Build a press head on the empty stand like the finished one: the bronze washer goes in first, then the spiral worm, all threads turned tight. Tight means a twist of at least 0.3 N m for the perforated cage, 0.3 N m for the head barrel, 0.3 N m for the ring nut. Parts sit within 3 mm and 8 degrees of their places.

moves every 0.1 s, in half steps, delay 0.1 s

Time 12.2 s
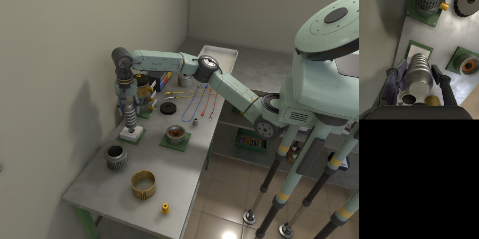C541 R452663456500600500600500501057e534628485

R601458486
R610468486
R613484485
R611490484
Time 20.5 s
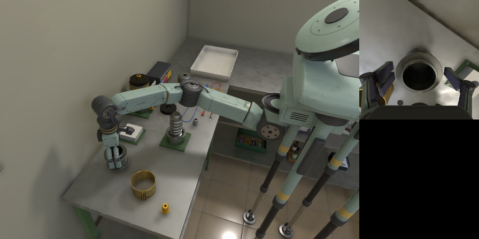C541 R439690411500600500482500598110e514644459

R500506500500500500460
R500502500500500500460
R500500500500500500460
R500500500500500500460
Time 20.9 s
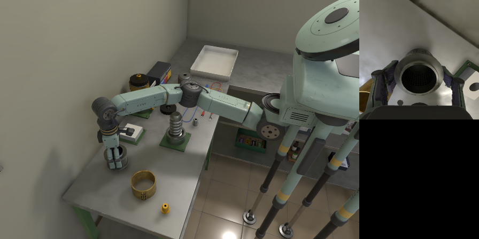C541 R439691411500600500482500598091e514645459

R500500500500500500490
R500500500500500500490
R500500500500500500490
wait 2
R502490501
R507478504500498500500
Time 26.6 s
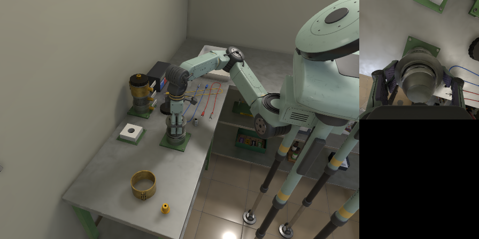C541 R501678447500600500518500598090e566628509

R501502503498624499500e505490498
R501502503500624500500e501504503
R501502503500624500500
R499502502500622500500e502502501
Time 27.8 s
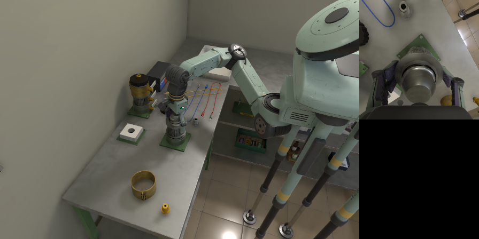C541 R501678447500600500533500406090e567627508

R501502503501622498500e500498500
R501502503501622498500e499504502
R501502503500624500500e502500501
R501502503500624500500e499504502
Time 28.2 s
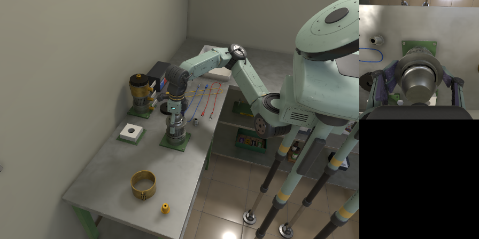C541 R501678447500600500449500414090e567627508

R501502503500622500500e500500500
R501502503500620500500e500502500
R501502503500622500500e503498499
R501502503500620500500e502500501
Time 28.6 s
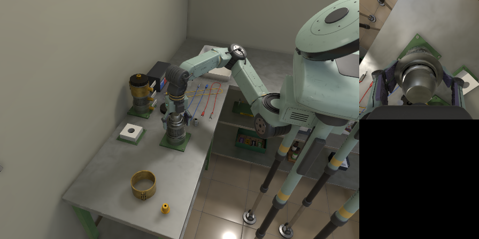C541 R501678447500600500401500485090e567627508

R501500503500594500500
R502500501500566500500
R502500501500538500500
R502508501500518500512
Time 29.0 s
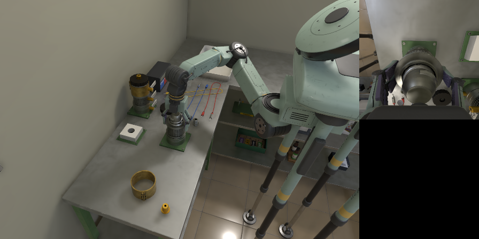C541 R501678447500600500406500534090e568624508

hold
hold
hold
hold
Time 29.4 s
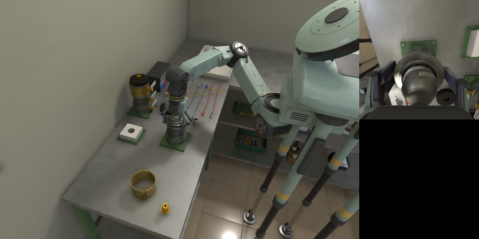C541 R501679447500600500408500538102e568624507

hold
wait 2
R500498500500474500500
R500498500500444500500
R499500502500416500500
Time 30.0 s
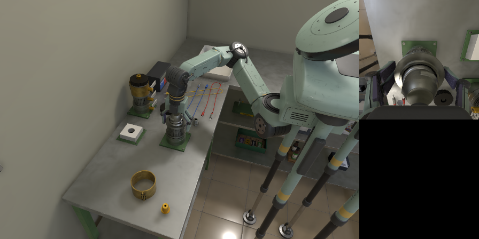C541 R501679447500600500402500520102e568626508

R500500500500398500500e482550513
R500498500500388500500
R500498500500386500500
R500500500500388500500e493514501
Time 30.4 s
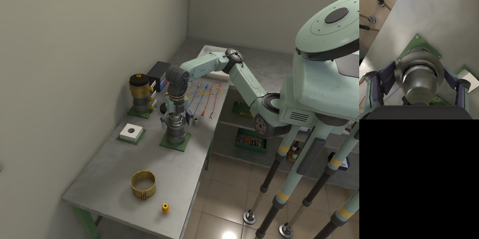C541 R501678447500600500410500456102e565633510

R500500500500386500500
R500498500500388500500e501492498
R500498500500388500500
R500498500502386501500e504486497
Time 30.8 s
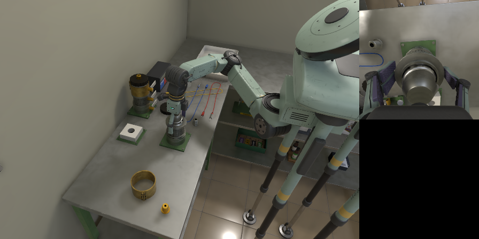C541 R501678448500600500481500402102e563636510

R500500500500386500500
R500498500500386500500e504490497
R500500500500388500500e500500500
R500500500500386500500e504488497
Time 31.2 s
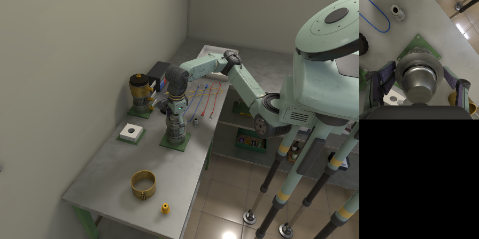C541 R501678448500600500558500418102e564635510

R500500500500388500500
R500500500500402500500e503494499
R500500500500424500500e505486498
R500500500500450500500
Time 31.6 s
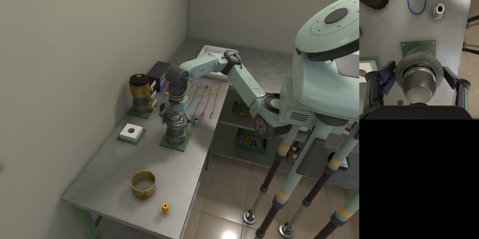C541 R501678447500600500597500474102e564634510

R500500500500474500460
R500500500500490500460
R500500500500498500460
R500500500500500500460
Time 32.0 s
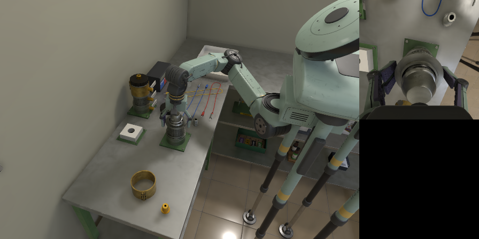C541 R501678447500600500599500486092e564635510

R500500500500500500460
R500500500500500500490
R500500500500500500490
R500500500500500500490
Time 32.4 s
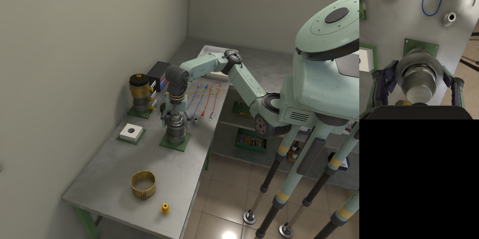C541 R501678447500600500599500486090e564635510

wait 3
R500500500500528500500
R500500500500560500500
R500500500500590500500
R500500500500604500500
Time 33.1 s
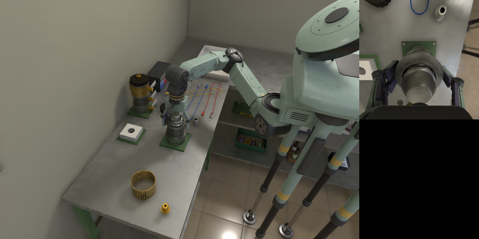C541 R501678447500600500588500452090e565630509

R500500500500616500500e510476494
R499500502500616500500e506486496
R499500502500616500500e500500500
R499500502500616500500e500500500
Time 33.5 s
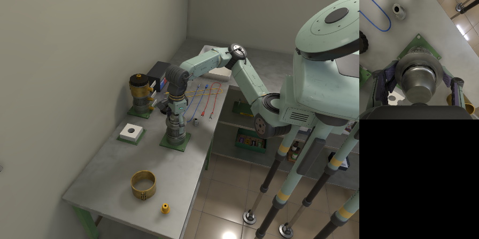C541 R501678447500600500522500402090e567626508

R499500502500614500500e497504501
R499500502500616500500e497506501
R499500502500616500500e500500500
R499500502500616500500e500500500
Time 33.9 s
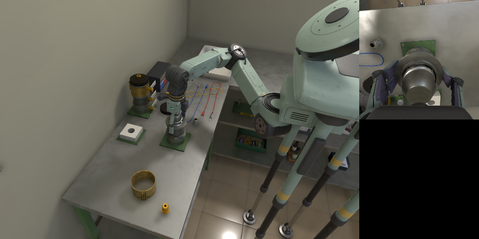C541 R501678447500600500452500412089e567627508

R499500502500618500500e503496499
R501500503500618500500e499506502
R501500503500614500500e503494499
R501500503500612500500e509480496
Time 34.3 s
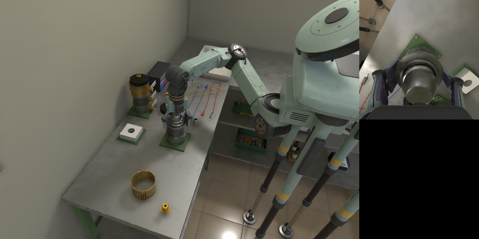C541 R501678447500600500403500477089e567627508

R501500503500594500500e504492497
R501500503500566500500e499506502
R501500503500538500500
R501500503500518500513
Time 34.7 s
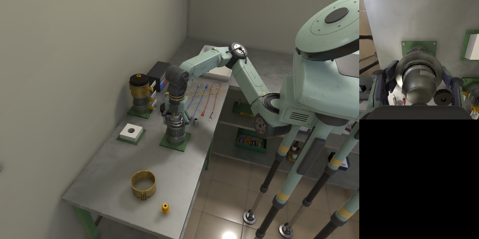C541 R501678447500600500407500538089e567625508

hold
hold
hold
hold
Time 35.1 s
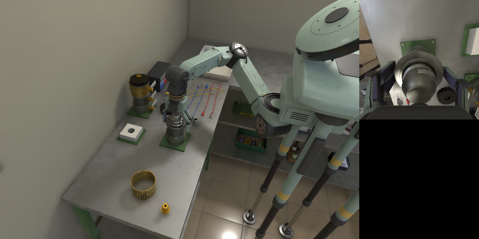C541 R501678448500600500409500540103e568625508

R500500500500472500500
R500500500500440500500
R500500500500408500500
R500502500500392500500e479550510
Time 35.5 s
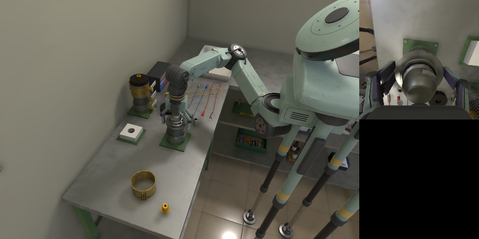C541 R501678448500600500400500504103e566629509

R500502500500382500500
R500502500500380500500e489524504
R500498500500380500500
R501498498500380500500e499494497
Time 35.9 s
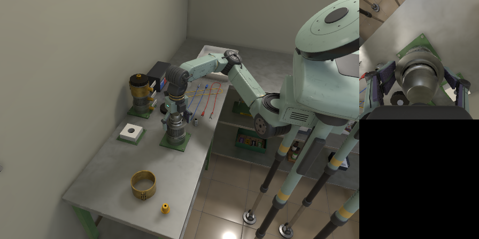C541 R501678448500600500430500428103e563636510

R498502499500380500500
R500500500502382501500e503494499
R500500500500382500500e501496498
R502500501500380500500e504484496
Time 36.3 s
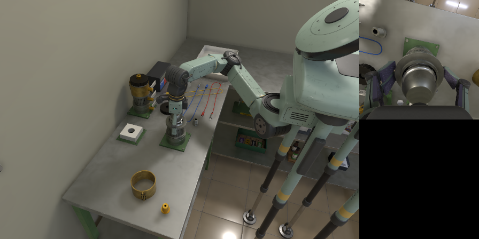C541 R501678448500600500509500400103e563635510

R500500500500380500500e500500500
R500500500500378500500e501494498
R500500500500380500500e497506501
R500500500500384500500e499496497
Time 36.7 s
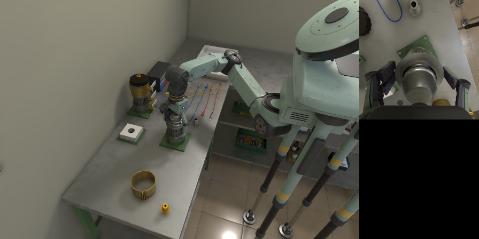C541 R501678448500600500581500441103e564635510

R500500500500398500500
R500500500500420500500
R500500500500450500500e497506501
R500500500500474500460e505486498
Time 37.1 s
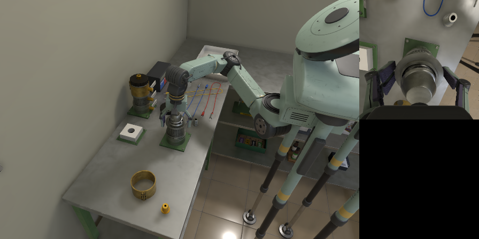C541 R501678447500600500600500496103e563637510

R500500500500490500460
R500500500500498500460
hold
hold
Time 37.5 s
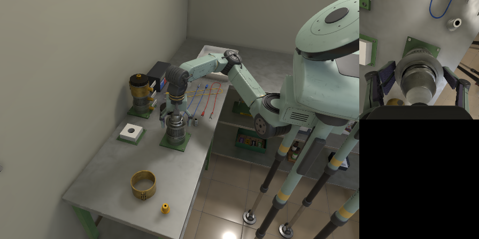C541 R501678447500600500600500500099e563635510

R500500500500500500460
R500500500500500500460
R500500500500500500490
R500500500500500500490
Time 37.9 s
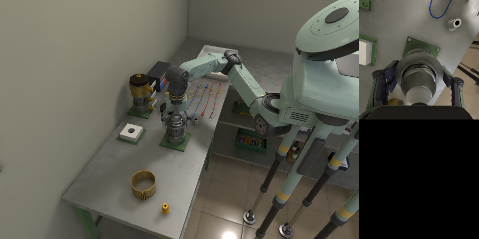C541 R501678447500600500600500500090e564635510

R500500500500500500490
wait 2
R500500500500528500500
R500500500500558500500
R500500500500586500500
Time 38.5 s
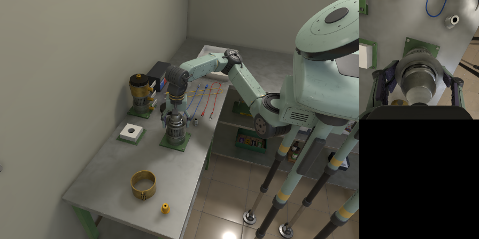C541 R501678447500600500598500481089e564633510

R500500500500606500500
R500500500500614500500e513470493
R500500500500616500500e506484496
R500500500500614500500e501496498
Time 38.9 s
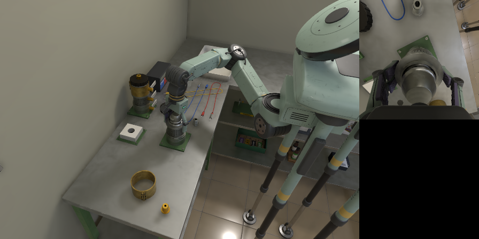C541 R501678447500600500556500417089e567627508

R499500502500616500500e501496498
R499500502500616500500e497506501
R499500502500614500500e501496498
R499500502500616500500e499504502
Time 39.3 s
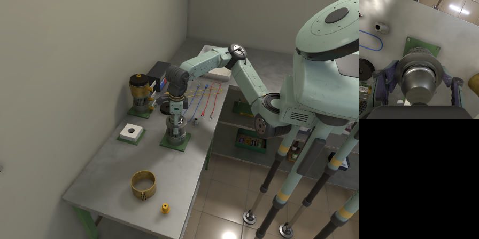C541 R501678447500600500477500403089e567627508

R499500502500616500500e500500500
R499500502500616500500e499504502
R499500502500616500500e503496499
R499500502500616500500e499504502
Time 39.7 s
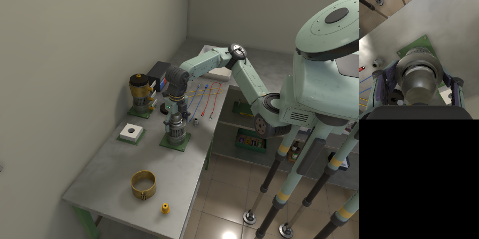C541 R501678447500600500412500452089e567626508

R501500503500612500500e504494500
R501500503500596500500e501504503
R501500503500578500500e502502501
R501500503500554500500
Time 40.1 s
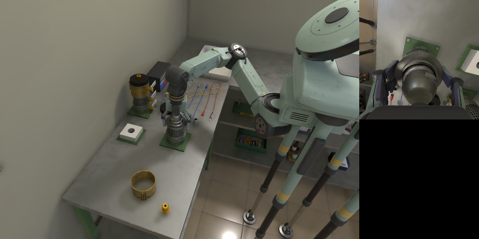C541 R501678447500600500402500519089e567627508

R501500503500536500500
R501500503500522500500
R501500503500516500500
hold
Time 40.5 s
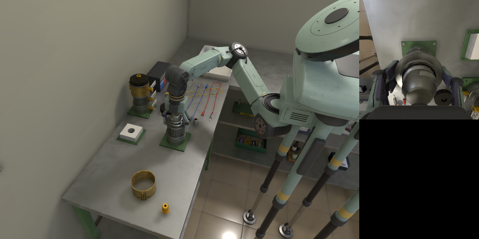C541 R501679447500600500406500534089e568625508

hold
R501498503500504500522
hold
hold
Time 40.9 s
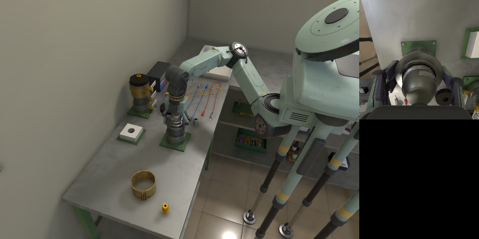C541 R501678447500600500407500537094e568624508

R500498500
hold
hold
hold
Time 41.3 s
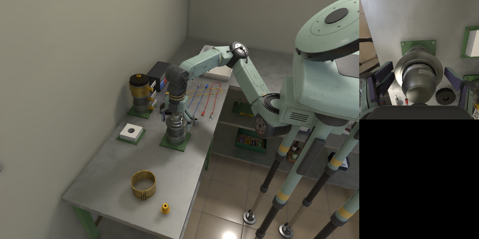C541 R501678447500600500407500538112e568624508

hold
R500480500500480500500
R499458502500460500500
R499442511500444500500
R498436526500432500500e496516507
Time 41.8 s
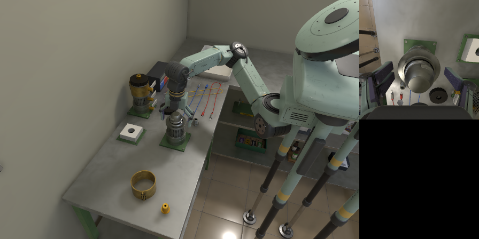C541 R501672448500600500402500520112e568624507

R496450565500414500500
R495470603500398500500
R497490622500392500500
R499502623500392500492
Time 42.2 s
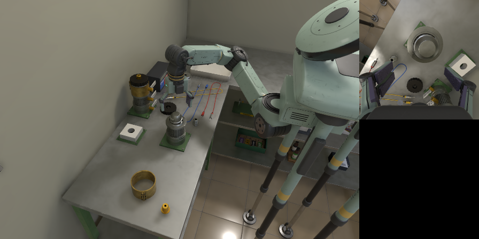C541 R500663463500600499410499457112e570631511

R503512620503396499500
R503518614503400499500e538532519
R504522612502400501500e548514515
R509522612502402501500e550500512
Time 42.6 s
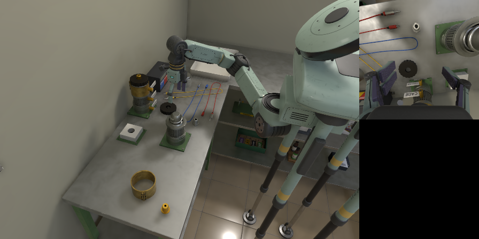C541 R501666490500600499471499404104e579642517

R511524613502400501500e549496509
R510524610502402501500e539496506
R512526609502402501500e536496505
R514526610502402501500e532496503
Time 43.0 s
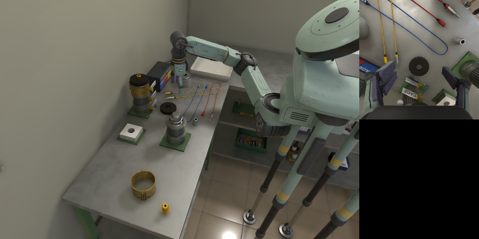C541 R503671512500600499540499408104e587642519

R517526614502396501500e522508505
R517526614502396501500e519504503
R517524609502400501500e513494500
R520522611502400501500
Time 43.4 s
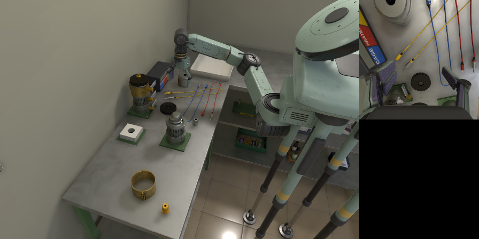C541 R507676535500600499591500459104e591642519

R520520611502400501500
R521520614502396501500
R519518601502406501500e484492496
R517514587502420501500e483482494
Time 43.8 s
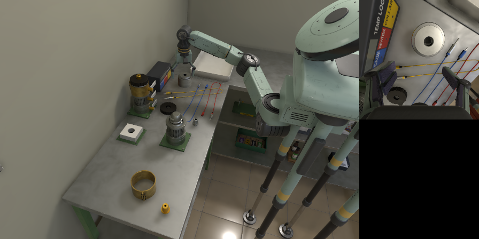C541 R511679556500600499598500521104e590643519

R513506563503442499500e482492496
R507504539503462499500e486500497
R501504521502480501500
R502502510502490501500
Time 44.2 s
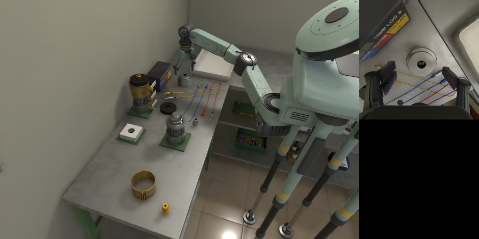C541 R513681568500600499583500556104e585642518

R502500505
hold
hold
hold
R502520501
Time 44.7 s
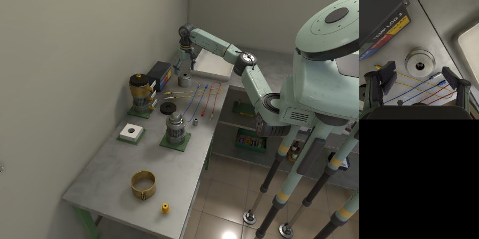C541 R513681568500600500582500557104e586642518

R503540504
R503556504
R499558502
R498548499
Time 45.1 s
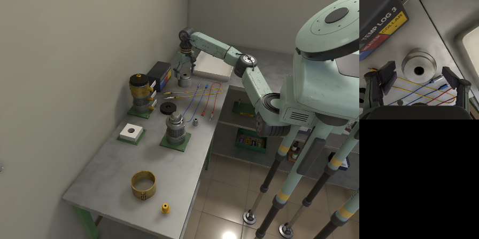C541 R514689569500600500582500557104e588647520

R500530500500498500460
R500514500500500500460
R502508501500500500460
R500502500500500500460
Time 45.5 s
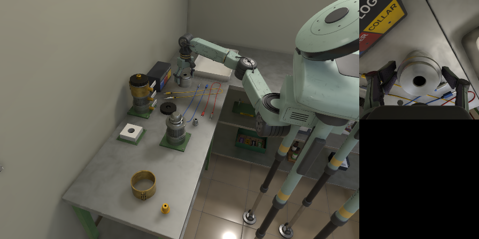C541 R513695569500600500582500557095e588649520

R500500500500500500460
R498500499500500500460
R500500500500500500490
R500500500500500500490
